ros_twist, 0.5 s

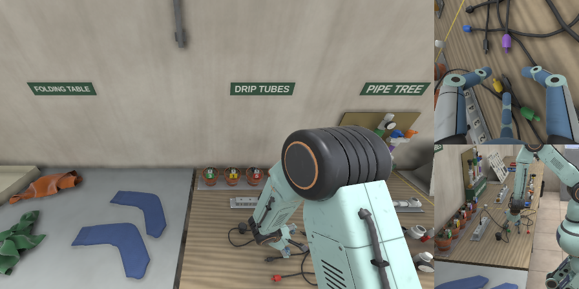R 377 -71 854, 25 -55 -79, -33 72 -61, 60, tips 0 -38 147, 32 19 147, -33 19 147. Base. Camera 60 210 1550, 82 0 -58, 0 -100 0

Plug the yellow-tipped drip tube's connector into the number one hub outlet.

twist: {linear: {x: 0.000, y: -0.002, z: -0.013}, angular: {x: 0.00, y: 0.00, z: 0.00}}
gripper: {position: 0.060}
thumb: {thumb_x: 0.000, thumb_y: 0.000, thumb_z: 0.000}
index: {index_x: 0.000, index_y: 0.000, index_z: 0.000}
middle: {middle_x: 0.000, middle_y: 0.000, middle_z: 0.000}
cmd_vel: {linear: {x: 0.000, y: 0.000}, angular: {z: 0.000}}
